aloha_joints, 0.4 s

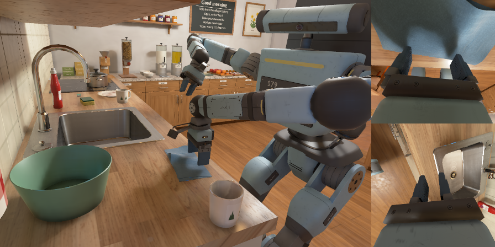R joints 128 66 -123 141 -107 54 -9, 452 -249 189, 52 29 -80, 85 -9 52, 26. L joints 93 20 -105 101 90 -76 74, 532 31 25, 0 0 -100, -12 -99 0, 86. Torso joints 281. Camera 898 666 396, -42 -85 -33, -90 43 4
[1.617, 0.346, -1.838, 1.764, 1.567, -1.320, 1.293, 0.92, 2.237, 1.150, -2.155, 2.455, -1.874, 0.943, -0.152, 0.27, 0.281]

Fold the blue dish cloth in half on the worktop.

[1.634, 0.351, -1.821, 1.770, 1.587, -1.339, 1.290, 0.92, 2.237, 1.150, -2.155, 2.455, -1.875, 0.944, -0.151, 0.27, 0.281]
